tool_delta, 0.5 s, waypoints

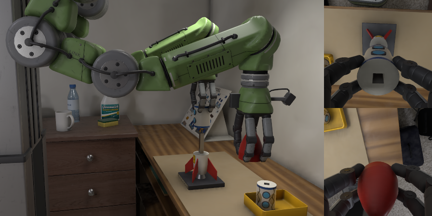R 202 225 715, 0 100 0, 7 0 -100, 34, tips 19 -25 146, 18 25 146, -18 25 146, -18 -26 146. L 139 190 1110, 0 100 -1, -24 1 97, 36, tips 19 26 146, 18 -26 146, -18 -26 146, -18 26 146. Base. Camera 1248, 0 17 99, 100 0 0

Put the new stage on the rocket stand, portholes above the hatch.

R500500500500500500485t500515495i502477492m502478492r502523492 L500500511500500502485t499485495i500522492m500522493r500477492 B500500500
